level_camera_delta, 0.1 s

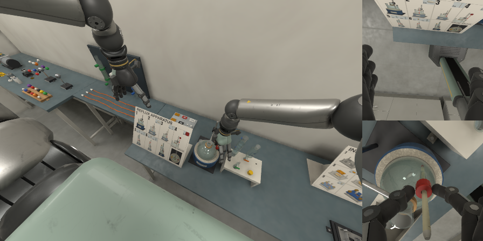R 213 638 331, 0 100 -2, 28 -2 -96, 22, tips 0 -20 144, 23 87 140, 0 20 146, -23 87 140. L -205 344 402, 0 100 0, 90 0 -43, 126, tips 0 76 145, 23 -74 147, 0 -74 147, -23 -74 147. Base. Camera 832, 0 77 64, 100 0 0

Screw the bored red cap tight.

R500500499500486501499t500500500i500501499m500500500r500501499 L500500500500500500500 B500500500
